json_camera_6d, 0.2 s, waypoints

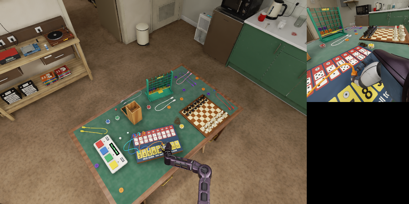R 78 354 1452, -52 0 85, 69 -59 42, 2, tips 12 29 104, 13 48 105, 6 38 52, -9 36 47, -18 35 42. Base. Camera 1472, 0 -59 -81
{"arm": {"position": [0.078, 0.354, 1.452], "rotation": [-0.505, -0.807, -0.306, 0.687, -0.591, 0.423], "gripper": 0.002, "thumb": [0.012, 0.029, 0.104], "index": [0.013, 0.048, 0.105], "middle": [0.006, 0.038, 0.052], "ring": [-0.009, 0.036, 0.047], "little": [-0.018, 0.035, 0.042]}, "base": [0.000, 0.000, 0.000]}

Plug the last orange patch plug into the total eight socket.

{"arm": {"position": [0.082, 0.359, 1.453], "rotation": [-0.504, -0.810, -0.300, 0.693, -0.586, 0.420], "gripper": 0.000, "thumb": [0.015, 0.042, 0.100], "index": [0.015, 0.035, 0.100], "middle": [0.006, 0.037, 0.053], "ring": [-0.008, 0.035, 0.047], "little": [-0.018, 0.035, 0.042]}, "base": [0.000, 0.000, 0.000]}
